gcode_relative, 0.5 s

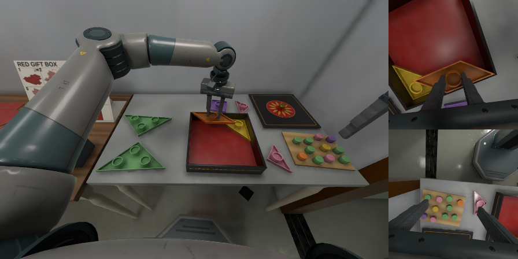R 392 -473 1010, 0 0 -100, 0 100 0, 128. L 599 -56 870, 0 0 -100, 23 97 0, 40. Base. Camera 133 3 1290, 66 5 -75, 7 -100 0

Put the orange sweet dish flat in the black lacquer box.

T2 G91 G1 X0.2 Y-0.1 Z-33.7 A0.0 B0.0 C0.0 S25.3
